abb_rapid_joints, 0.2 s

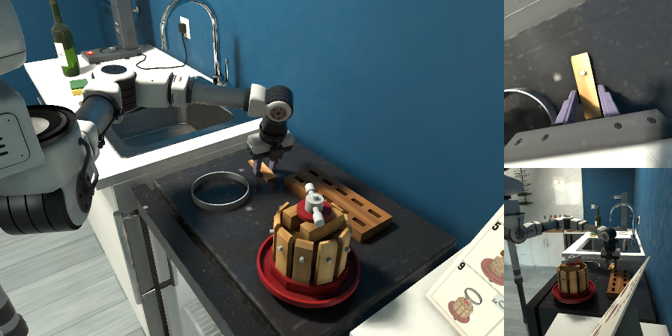R joints -55 93 97 99 103 91 60, 774 113 15, 8 28 -96, 96 -27 0, 37. Torso joints 655. Base. Camera 175 -510 568, 56 63 -54, 75 -67 0
MoveAbsJ [-54.9,93.4,96.8,99.5,102.7,90.9,60.4], vmax, fine, tool0;
g_MoveTo 37.0;
Set_torso [655.4];
Set_base [0.0,0.0,0.0];

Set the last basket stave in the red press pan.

g_MoveTo 49.9;
Set_base [0.0,-0.1,0.0];
